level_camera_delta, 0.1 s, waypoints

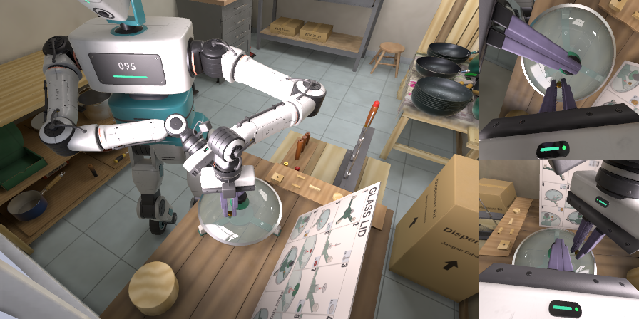R 0 596 466, 69 55 -47, -56 0 -83, 0. L -28 627 416, 0 100 0, 100 0 8, 13. Base. Camera 716, 0 71 71, 100 0 0

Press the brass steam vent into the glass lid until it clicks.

R499509500501500502501 L501509499500497501488 B500500500
